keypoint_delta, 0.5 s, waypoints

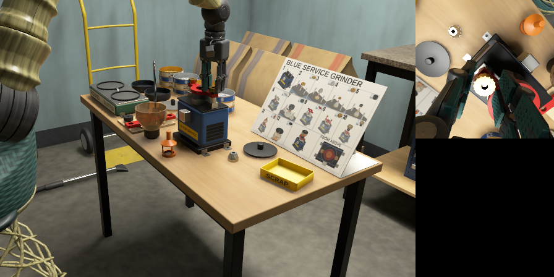R 27 388 1263, 0 100 0, -88 0 48, 33. Base. Camera 611, 1 41 91, 100 -2 0

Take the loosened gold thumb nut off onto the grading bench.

R500500501491500528511500470 B500500500
